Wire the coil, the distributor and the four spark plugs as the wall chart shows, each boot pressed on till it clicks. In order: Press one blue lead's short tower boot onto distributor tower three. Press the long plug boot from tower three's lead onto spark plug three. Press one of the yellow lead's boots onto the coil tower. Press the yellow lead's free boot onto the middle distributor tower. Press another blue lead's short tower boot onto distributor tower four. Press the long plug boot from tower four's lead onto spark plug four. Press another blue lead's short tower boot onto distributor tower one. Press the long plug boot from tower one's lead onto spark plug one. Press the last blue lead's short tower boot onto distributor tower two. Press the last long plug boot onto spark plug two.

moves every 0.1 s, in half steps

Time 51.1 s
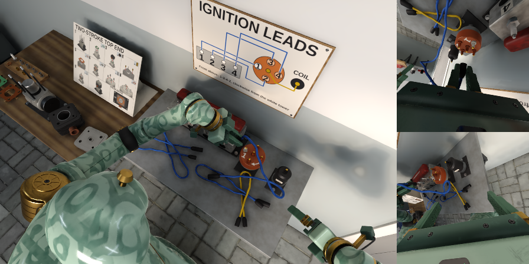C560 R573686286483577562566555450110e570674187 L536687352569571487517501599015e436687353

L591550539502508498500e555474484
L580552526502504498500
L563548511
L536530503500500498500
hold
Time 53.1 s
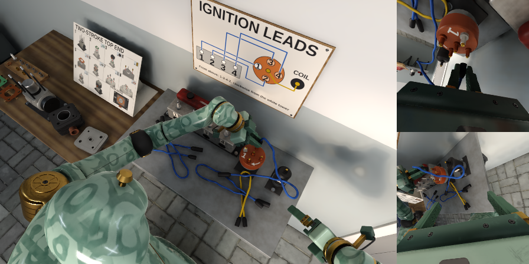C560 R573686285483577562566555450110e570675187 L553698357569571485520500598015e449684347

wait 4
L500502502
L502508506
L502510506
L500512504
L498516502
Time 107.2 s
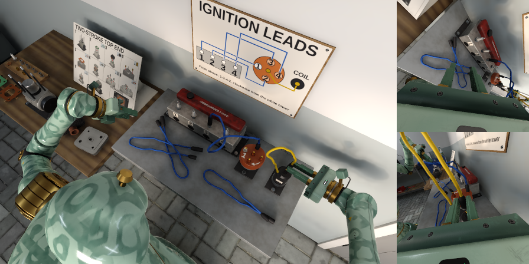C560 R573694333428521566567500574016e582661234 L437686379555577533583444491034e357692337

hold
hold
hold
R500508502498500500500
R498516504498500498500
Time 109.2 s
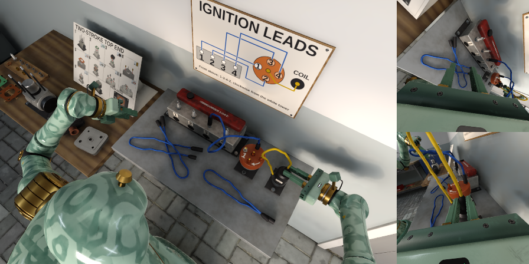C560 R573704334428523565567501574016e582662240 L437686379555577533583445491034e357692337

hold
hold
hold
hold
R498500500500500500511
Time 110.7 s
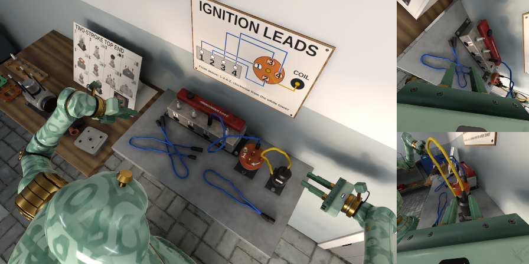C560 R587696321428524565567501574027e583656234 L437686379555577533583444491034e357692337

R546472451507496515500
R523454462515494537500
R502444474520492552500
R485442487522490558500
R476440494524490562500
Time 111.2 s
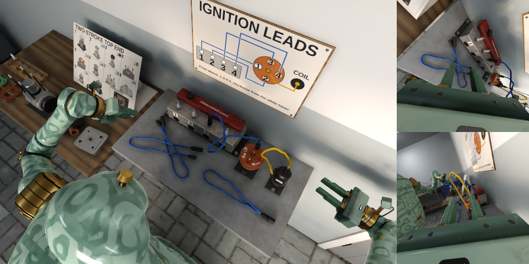C560 R590683314423484561559515579030e582664236 L437686379555577533583444491034e357692337

R472440498523492564500
R472440500523492564500
R474442502521494564503
R476444504519496564500
R476446502519496566500
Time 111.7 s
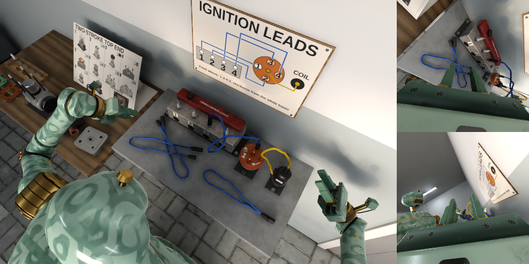C560 R583667314445432549542528586033e581671232 L437686379555577533583444491034e357692337

R478454502517496565500
R478460504517498565500
R478466504515500567500e492522495
R480474505513500567500e492522499
R480482505511500565500
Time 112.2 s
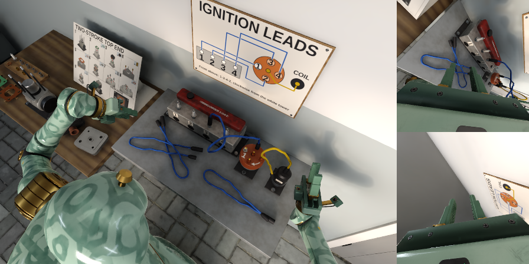C560 R578658315497407537520535591033e579677229 L437686379555577533583444491034e357692337

R479490507511500565500
R482496505509502565500
R480504505505502565500
R477510506503502564500
R477518506503504564500e466550532
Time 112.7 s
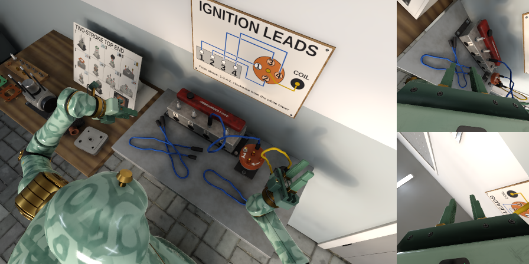C560 R573658317553421531500536593033e573689233 L437686379555577533583445491034e357692337

R477526506501504564500e457554535
R475534506499504566500e447560536
R473542506497502564500
R471550508495502564500
R469554508493500564500
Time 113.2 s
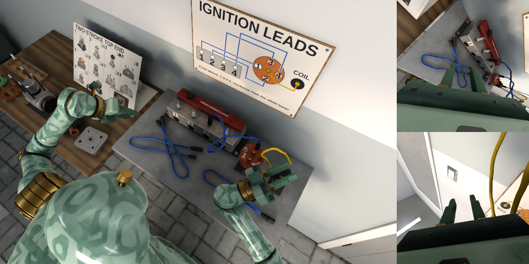C560 R566670319589467531480532593033e557705242 L437686379555577533583445491034e357692337

R465560508491498564500
R465564508489498563500e410548530
R465568510487496563500e408542529
R465572512487494563500e406536523
R465578514487492563500e407528517
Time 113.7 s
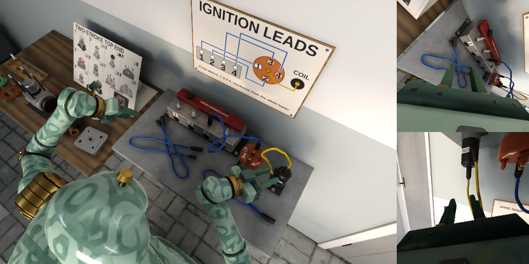C560 R556689322589528536458523588033e532719250 L437686379555577533583445491034e357692337

R475582514488492555500e429518507
R491588517489492543500
R501568514494494530500
R502528504
R500504500500498502500
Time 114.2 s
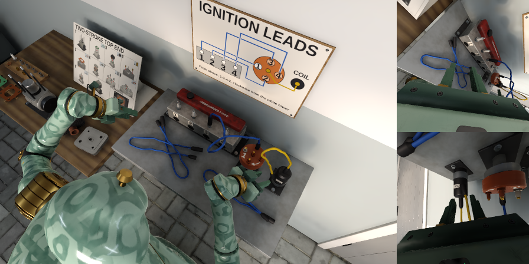C560 R554704326575554537448514584033e521722250 L437686379555577533583444491034e357692337

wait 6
R500498498
hold
hold
R502502500
R519518509
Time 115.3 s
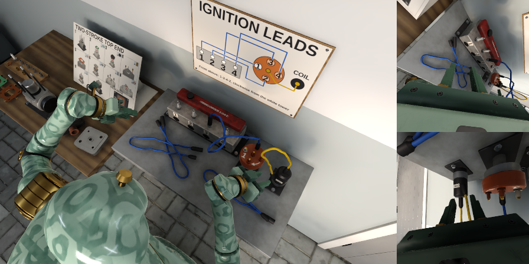C560 R555705326575554538447515584033e522722250 L437686379555577533583444491034e357692337

R537534517
R539538517500502502500
R533534514
R523524510
R516516507e523494494
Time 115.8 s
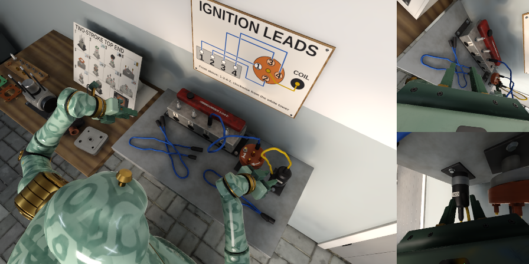C560 R564713330575555537448514584033e529721247 L437686379555577533583444491034e357692337

R510510505
hold
R500500500
R500500500500498500467
hold
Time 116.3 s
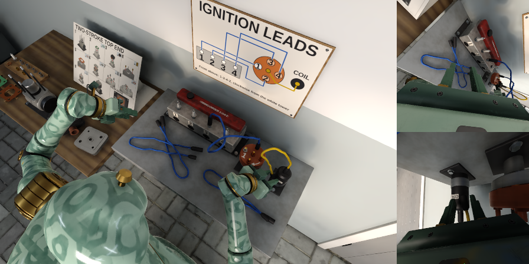C560 R565715331575555537448514584024e532720247 L437686379555577533583444491034e357692337

hold
hold
hold
hold
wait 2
R490462497500496502500
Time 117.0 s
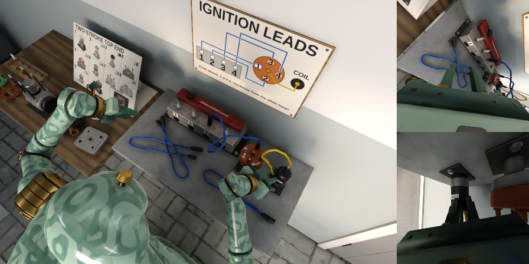C560 R565714331575555538447515584016e532720247 L437686379555577533583444491034e357692337

R476426500497492508500
R457414515495484514500
R443420534495474520500e450476583
R432444555494464528500e450468585
R429470571492458529500e452464577
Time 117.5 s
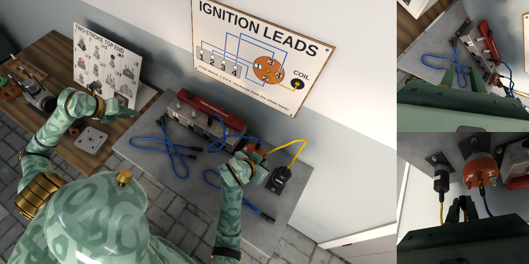C560 R551695340552569550426506567016e520715265 L437686379555577533583445491034e357692337

R459504571494466524500
R494526562497478516500
R508522535499490508500
R505508510
hold
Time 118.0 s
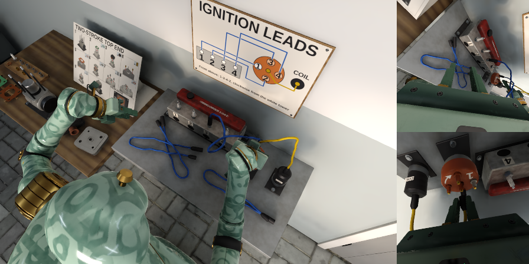C560 R548698351538575555417500556016e520711271 L437686379555577533583444491034e358692337

hold
hold
hold
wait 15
R496506498504500502500
R494512498508500505500
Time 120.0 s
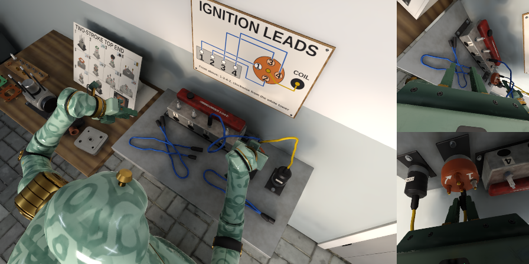C560 R548699351537574556417499556016e521711270 L437686379555577533583444491034e357692337

R498516498
R500518500
R500520500
R500520498
R498518498
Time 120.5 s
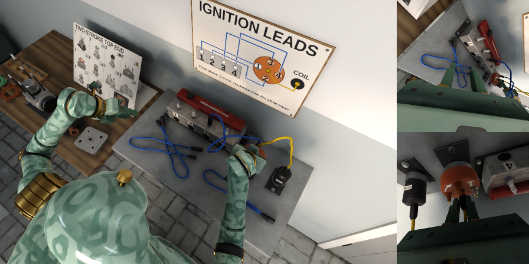C560 R548704351537573558417497556016e522714266 L437686379555577533583444491034e357692337

R500524500
R500524500
R500528500e511506487
R500526500
R498518500
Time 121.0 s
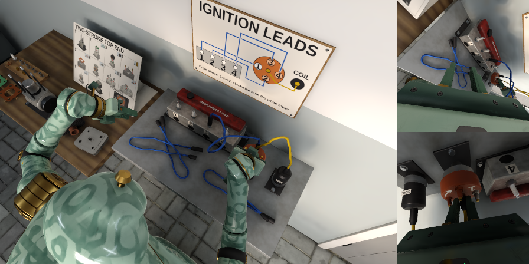C560 R548706351537571559417497556016e525715263 L437686379555577533583444491034e357692337

R498508500
R498500500
R498498500
hold
hold
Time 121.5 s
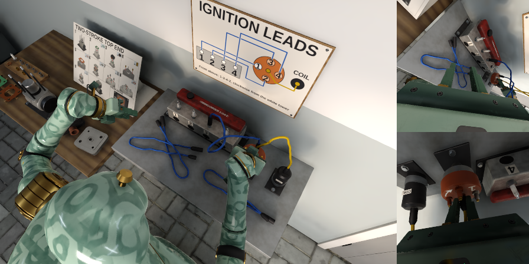C560 R548706351537573558417497556016e523715264 L437686379555577533583444491034e357692337

hold
R500498500500498500511
hold
hold
R500500498
Re506500498
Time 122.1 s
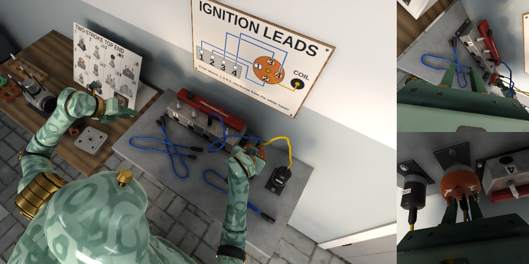C560 R548706351536573558417497556027e524715264 L437686379555577533583444491034e357692337

R500498500e537492493
Re569482489
R502498498e585474486
Re587466486
Re585456488
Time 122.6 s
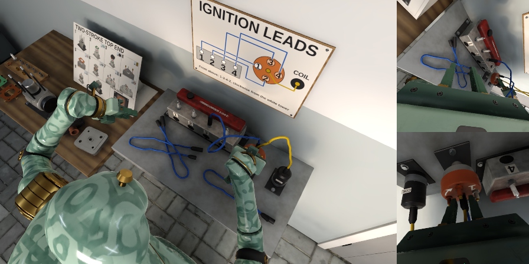C560 R547706351536573558417497556027e541709261 L437686379555577533583444491034e357692337

R500498498502502502500e583446490
R502498498e577440492
Re573434495
Re566428499
R500498500e558424500
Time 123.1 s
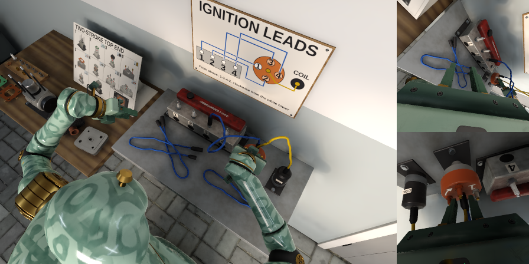C560 R547706351537573558417497556027e561693259 L437686379555577533583444491034e357692337

R498492496e546430501
R489476479e528454498
R479464464
R469462452
R464468443
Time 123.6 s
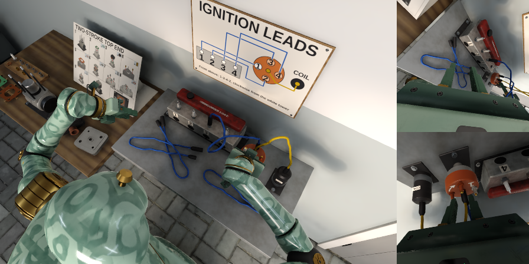C560 R543700343536573558417496556027e569682258 L437686379555577533583444491034e357692337

R460474439e513482493
R463482435494496494503e514472499
R469488430480486476500e511458513
R477494430467478461500e512424529
R490498441461472457500e514394531
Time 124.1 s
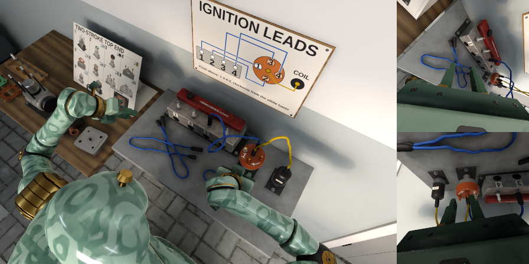C560 R534696325542574552413517547030e572671260 L437686379555577533583444491034e357692337

R504500450457472461503e510386527
R513504453452472464500e500396522
R517506455450472466500e495418518
R517510457448472470500e493444514
R517514457446470474500e491454511
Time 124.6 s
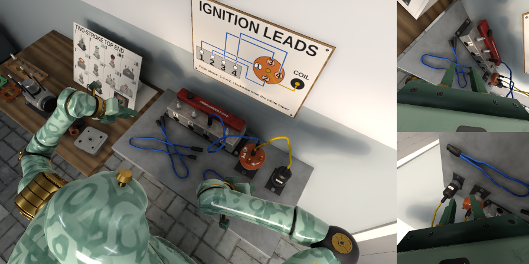C560 R538699312557576533419558506033e573647265 L437686379555577533583444491034e357692337

R517518455445470478500e493468508
R517524455445470482500e494478506
R519532459445470488500e502496498
R525546464444470492500e504518494
R532564472450474494500e509538491
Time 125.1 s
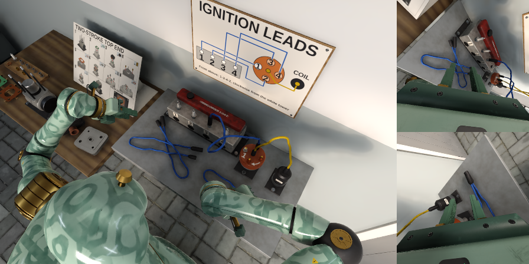C560 R544707301562578510435558451033e573645265 L437686379555577533583444491034e357692337

R529564482462480497500e509548489
R517538489480488499500
hold
hold
hold
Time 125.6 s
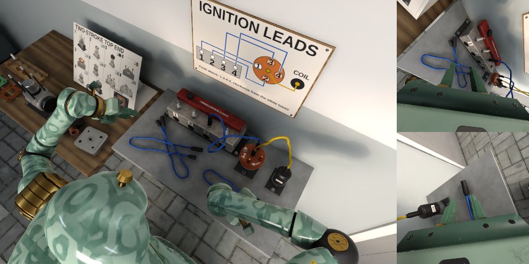C560 R548716298563578502441549436033e574651263 L437686379555577533583444491034e357692337

hold
R516526499
R532550496
R534552494500502500500
R528544496
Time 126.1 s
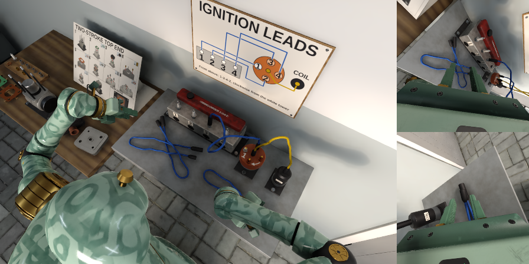C560 R554725298563578502441549436033e576660258 L437686379555577533583445491034e357692337

R520532497
R514522499
R508512499
R504506500
hold
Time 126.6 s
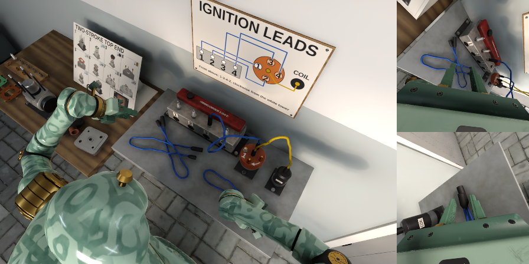C560 R557730298563578502441549436033e577665254 L437686379555577533583444491034e357692337

hold
R500498498500500500467
hold
hold
hold
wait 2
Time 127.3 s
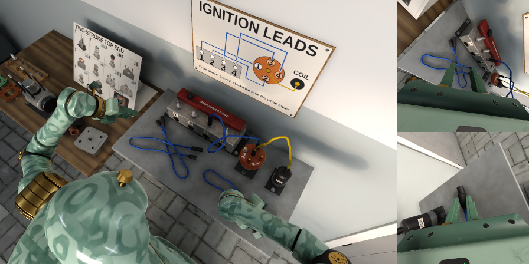C560 R557730298563578502441549436016e577665254 L437686379555577533583444491034e357692337

R491460507518504507500
R485420519535510515500e516464471
R484412531545516519500e517468465
R487420543551518522500
R492432554554518524500
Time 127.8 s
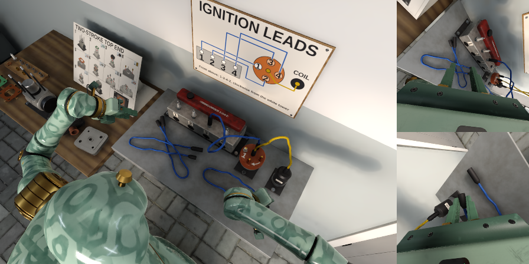C560 R553711306551582525426557465016e580658247 L437686379555577533583444491034e357692337

R496444560556518524500
R496452562557518522500
R496458562557518522500
R498464562557518522500
R498468562557516522500
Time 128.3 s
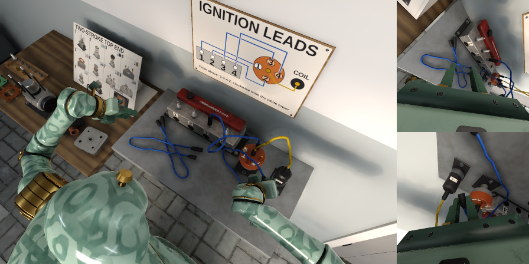C560 R552699323542570558412546508016e581661241 L437686379555577533583444491034e357692337

R498472562559516522500
R500478560557518522500
R502486562556518524500
R505496565557516522500
R513510565553516520500e483548509
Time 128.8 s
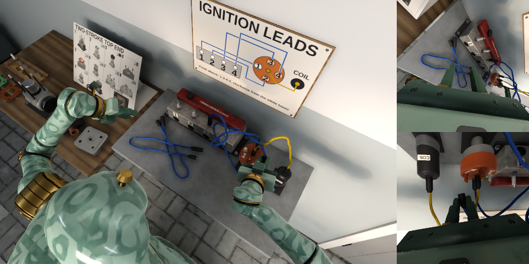C560 R553694341541542581409513540016e579672241 L437686379555577533583445491034e357692337

R518518559545514517500
R512516535527508510500
hold
hold
hold
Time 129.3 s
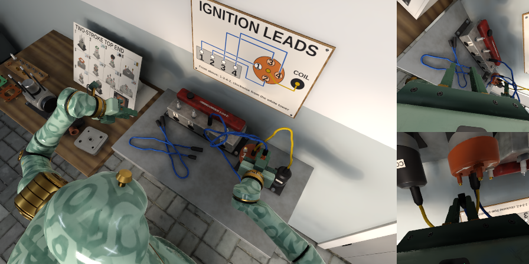C560 R555697347543531585411500545016e576678243 L437686379555577533583444491034e357692337

hold
R500500500
hold
hold
hold
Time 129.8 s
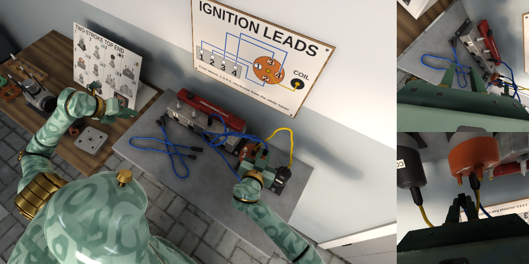C560 R555697348543531585411500545016e576678243 L437686379555577533583444491034e357692337

hold
hold
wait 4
R496504498502500502500
R492510495506500502500
R494512496508498501500
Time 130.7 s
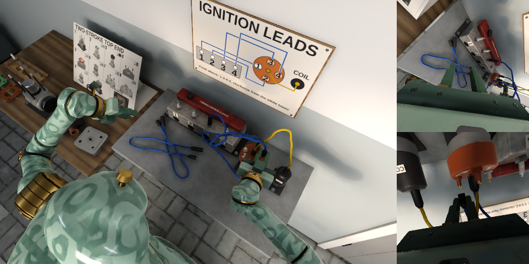C560 R554698347542529586411498545016e576680242 L437686379555577533583444491034e357692337

R496514498508498501500
R498516498
R498518498
R500518500
R500520500
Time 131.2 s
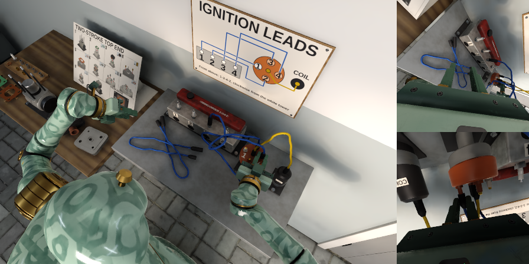C560 R554702347542526587410496544016e575683241 L437686379555577533583444491034e357692337

R500522498
R500526502
R500524500
R500528500e498504504
R500528500496500504500
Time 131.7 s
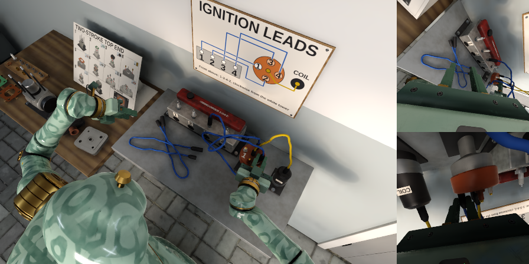C560 R554706347543524587411496545016e574684240 L437686379555577533583444491034e357692337

hold
R500510500
R500502500
R500500500
hold
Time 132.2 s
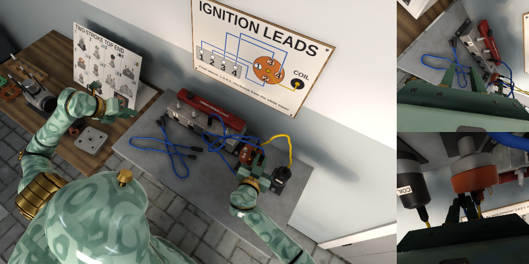C560 R554706347542527587410496544016e574684240 L437686379555577533583444491034e357692337

hold
hold
R500500500500500500511
hold
hold
R500498500
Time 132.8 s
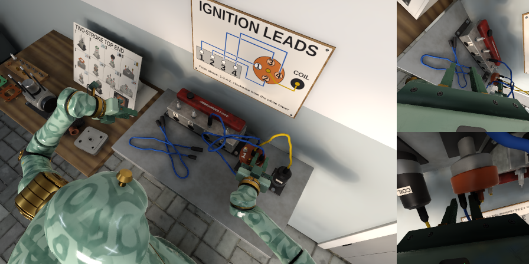C560 R554706347542527587410496544027e574684240 L437686379555577533583444491034e357692337

R496496494498500500500
R484486469486496497500
R470478440473492492504e518470479
R463480429459486489500e521458485
R463488433449482486500e518456499
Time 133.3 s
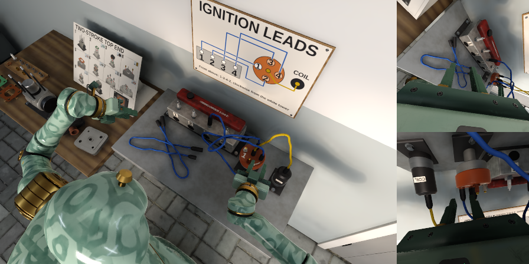C560 R549702336538541583408509538031e577678237 L437686379555577533583444491034e357692337

R468498448445482484500e513458517
R475504458443482484503
R477506460443480484500
R477506460443480484500
R479506460443482484500
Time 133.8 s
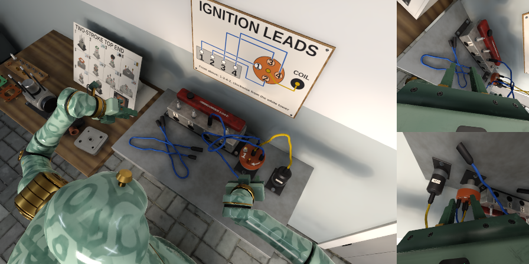C560 R542703324534573560407537509034e579668245 L437686379555577533583444491034e357692337

R481506463445482486500
R483514465443482484500
R490528467445482484500
R502550476451484486500
R509564487461488489500
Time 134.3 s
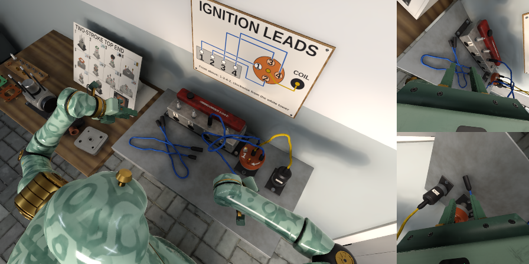C560 R539711315539589525415545472034e576660258 L437686379555577533583444491034e357692337

R509544493478494494500
R502512496494498498500
hold
R498498500500500500500
R500500500
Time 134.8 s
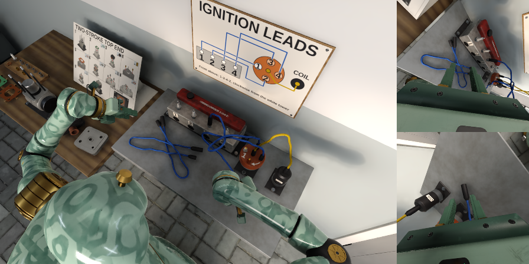C560 R540716314541589517418545465034e574662260 L437686379555577533583444491034e357692337

hold
R502504500
R510528505500498500500
R517552509500494500500
R519556509500494500500
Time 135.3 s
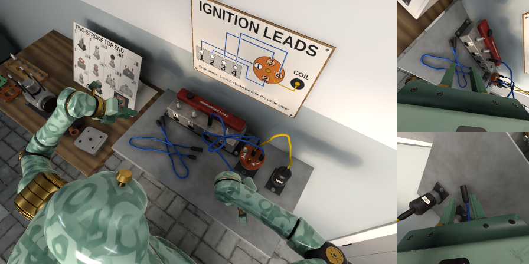C560 R542722315541590518418545464034e574667258 L437686379555577533583444491034e357692337

R518550507500496500500
R514536505
R508524503
R504514502
R502506500
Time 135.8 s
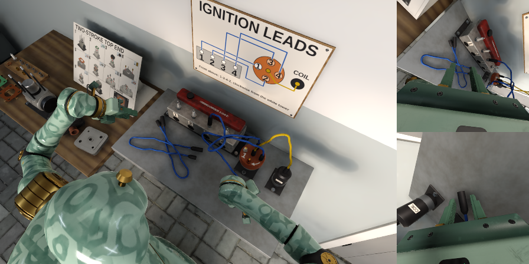C560 R545732317540590518419544462034e573674255 L437686379555577533583444491034e357692337

hold
hold
hold
R500500500500500500466
hold
hold
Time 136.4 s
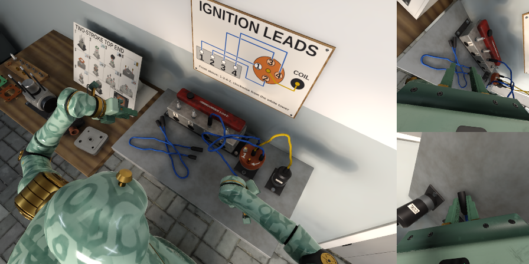C560 R545732317541590518419544462017e573674255 L437686379555577533583444491034e357692337

hold
hold
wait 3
R492458497502500500500
R484416495504500502500
R473398492506502504500
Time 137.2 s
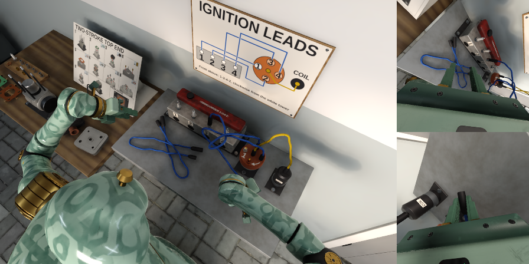C560 R544723317540590520419545463017e575669256 L437686379555577533583444491034e357692337

R461394489510506507500
R449396486515508509500
R437402483521508512500
R423412480529510516500
R415420486535512521500e488444523
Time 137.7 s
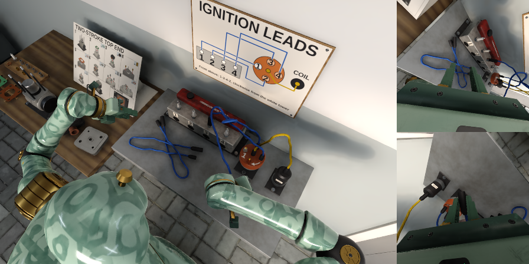C560 R528697312533588533412542476017e575648260 L437686379555577533583444491034e357692337

R419428512542514523500e482466531
R434442547546516525500
R462462581546514525500
R490482610542514523500
R513498619537512521500
